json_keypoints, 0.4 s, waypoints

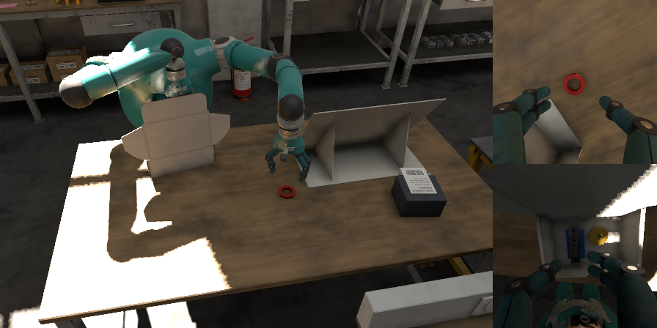R 364 -11 151, 12 0 -99, -2 -100 -1, 36, tips 0 -27 146, 12 26 147, -12 27 147. L 676 234 94, 1 2 -100, -64 -76 -2, 72, tips 0 46 145, 12 -44 146, -12 -44 146. Base. Camera 1463 -188 902, -71 26 -66, 35 94 0
{"right": {"points": [349.9, -11.5, 270.3, 365.1, 17.0, 151.4, 363.8, -39.1, 151.0], "thumb": [0.0, -26.9, 145.7], "index": [11.5, 25.9, 146.7], "middle": [-11.5, 26.6, 146.6]}, "left": {"points": [674.6, 231.3, 213.6, 645.9, 198.5, 92.6, 705.3, 269.1, 94.6], "thumb": [0.0, 45.5, 145.2], "index": [11.5, -43.7, 146.5], "middle": [-11.5, -43.9, 146.5]}, "base": [0.0, 0.0, 0.000]}

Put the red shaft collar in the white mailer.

{"right": {"points": [349.9, -11.5, 270.3, 365.1, 17.1, 151.4, 363.8, -39.2, 151.1], "thumb": [0.0, -26.8, 145.6], "index": [11.5, 25.3, 146.7], "middle": [-11.5, 26.3, 146.5]}, "left": {"points": [674.9, 236.0, 132.6, 646.1, 203.0, 11.6, 705.8, 273.8, 13.6], "thumb": [0.0, 45.8, 145.1], "index": [11.5, -44.1, 146.5], "middle": [-11.5, -43.8, 146.5]}, "base": [0.0, 0.1, 0.000]}
